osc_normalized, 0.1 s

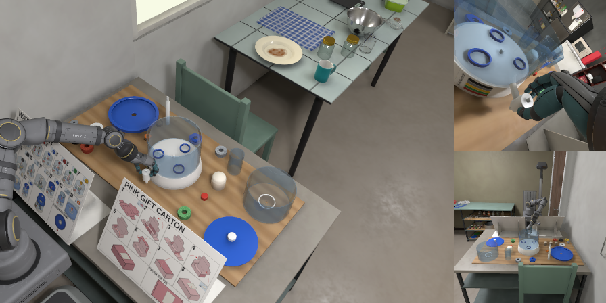R 573 -6 115, 0 0 -100, 60 -80 0, 28, tips 12 18 104, 20 60 105, 5 58 105. Base. Camera -45 -706 1317, 57 34 -75, 62 -78 11

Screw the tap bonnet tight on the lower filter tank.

[0.000, 0.000, 0.000, 0.000, 0.000, 0.000, 0.36, 0.000, 0.000, 0.000, 0.000, -0.012, 0.003, 0.000, 0.000, 0.000, 0.000, 0.000, 0.000]
